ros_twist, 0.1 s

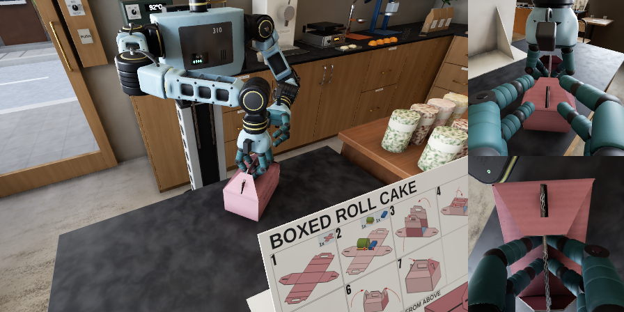R 551 -49 89, 0 0 -100, 81 58 0, 0, tips 19 -9 130, 19 7 130, -19 8 130, -19 -8 130. L 488 34 140, 64 -72 -26, -75 -67 0, 28, tips 19 23 131, 19 -22 131, -19 -22 131, -19 22 131. Base. Camera 1009 -309 522, -74 32 -59, 43 90 -4

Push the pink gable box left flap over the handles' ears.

right_twist: {linear: {x: 0.000, y: 0.000, z: 0.000}, angular: {x: 0.00, y: 0.00, z: 0.00}}
right_gripper: {position: 0.013}
right_thumb: {thumb_x: 0.000, thumb_y: -0.063, thumb_z: 0.001}
right_index: {index_x: 0.000, index_y: 0.070, index_z: 0.002}
right_middle: {middle_x: 0.000, middle_y: 0.065, middle_z: 0.002}
right_ring: {ring_x: 0.000, ring_y: -0.064, ring_z: 0.002}
left_twist: {linear: {x: 0.000, y: 0.000, z: 0.000}, angular: {x: 0.00, y: 0.00, z: 0.00}}
left_gripper: {position: 0.030}
left_thumb: {thumb_x: 0.000, thumb_y: 0.000, thumb_z: 0.000}
left_index: {index_x: 0.000, index_y: 0.000, index_z: 0.000}
left_middle: {middle_x: 0.000, middle_y: 0.000, middle_z: 0.000}
left_ring: {ring_x: 0.000, ring_y: 0.000, ring_z: 0.000}
cmd_vel: {linear: {x: 0.000, y: 0.000}, angular: {z: 0.00}}
